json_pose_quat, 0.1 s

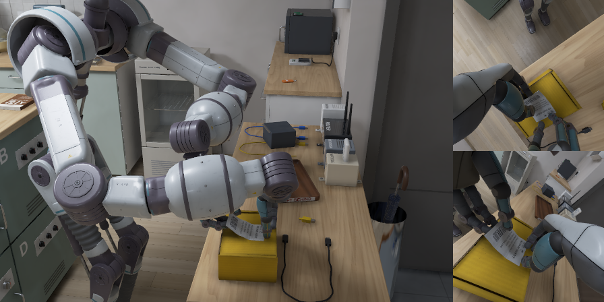R 698 -243 101, 0 0 -100, -22 98 0, 23, tips 22 37 153, 30 79 155, 6 80 154. L 595 -260 129, 77 9 -63, 62 12 77, 22, tips 21 -37 153, 30 -79 154, 6 -80 154. Base. Camera 931 -1297 820, -29 86 -42, 95 31 0
{"right": {"position": [0.698, -0.243, 0.101], "rotation": [0.002, -0.108, 0.994, 0.000], "gripper": 0.023, "thumb": [0.022, 0.037, 0.153], "index": [0.030, 0.079, 0.155], "middle": [0.006, 0.080, 0.154]}, "left": {"position": [0.595, -0.260, 0.129], "rotation": [0.292, 0.584, 0.690, 0.313], "gripper": 0.022, "thumb": [0.021, -0.037, 0.153], "index": [0.030, -0.079, 0.154], "middle": [0.006, -0.080, 0.154]}, "base": [0.000, 0.000, 0.000]}

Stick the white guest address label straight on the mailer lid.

{"right": {"position": [0.699, -0.244, 0.093], "rotation": [0.004, -0.108, 0.994, -0.003], "gripper": 0.026, "thumb": [0.022, 0.035, 0.153], "index": [0.029, 0.082, 0.155], "middle": [0.005, 0.080, 0.154]}, "left": {"position": [0.597, -0.260, 0.127], "rotation": [0.291, 0.584, 0.690, 0.313], "gripper": 0.021, "thumb": [0.021, -0.036, 0.153]}}
